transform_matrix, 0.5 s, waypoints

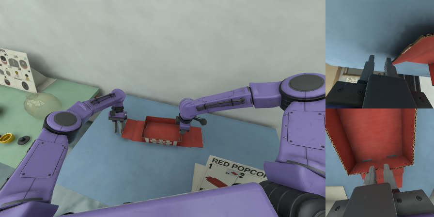R 431 -167 66, 1 0 -100, 97 -25 1, 21. L 496 211 29, -64 14 -75, -26 -96 5, 27. Base. Head -8 52. Camera 121 -9 687, 61 -9 -79, -14 -99 0
right matrix: 0.250 0.968 0.008 0.431 0.968 -0.250 -0.001 -0.167 0.001 0.008 -1.000 0.066; gripper: 0.021
left matrix: 0.719 -0.263 -0.643 0.496 -0.231 -0.963 0.136 0.211 -0.655 0.050 -0.754 0.029; gripper: 0.027
base: 0.000 0.000 0.000
head: -0.140 0.908

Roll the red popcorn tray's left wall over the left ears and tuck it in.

right matrix: 0.250 0.968 0.002 0.432 0.968 -0.250 0.000 -0.168 0.001 0.002 -1.000 0.056; gripper: 0.024
left matrix: 0.690 -0.254 -0.678 0.485 -0.324 -0.946 0.025 0.160 -0.647 0.202 -0.735 0.090; gripper: 0.028
head: -0.138 0.907
